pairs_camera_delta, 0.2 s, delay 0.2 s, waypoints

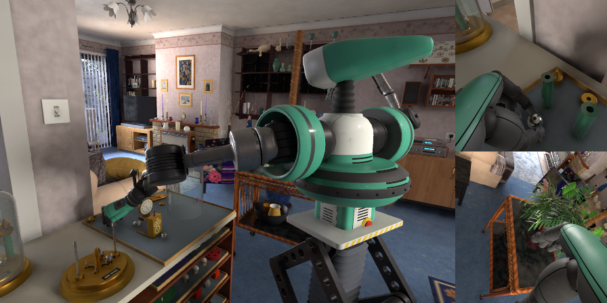R 534 -256 1213, -3 97 23, -47 -21 85, 96, tips 15 -12 123, 21 106 124, 4 106 125, -13 107 122, -28 104 102. L -450 273 979, -33 74 59, 80 -10 59, 8, tips 15 -29 124, 16 -61 125, 6 -44 72, -10 -40 64, -21 -39 58. Base. Camera 1332, 4 -97 -22

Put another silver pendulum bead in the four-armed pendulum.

R: position x=+0 y=+0 z=+0 rotation rx=-0.1 ry=+0.7 rz=+0.4 thumb thumb_x=+0 thumb_y=+0 thumb_z=+0 | L: position x=+1 y=-15 z=-3 rotation rx=-0.1 ry=-0.2 rz=-0.4 grip=-8 thumb thumb_x=+1 thumb_y=-12 thumb_z=-3 index index_x=+1 index_y=+11 index_z=-3 middle middle_x=+0 middle_y=+0 middle_z=-4 ring ring_x=+0 ring_y=+0 ring_z=-4 little little_x=+1 little_y=-1 little_z=-3 | base forward=+0 left=+0 turn_left=+0.0
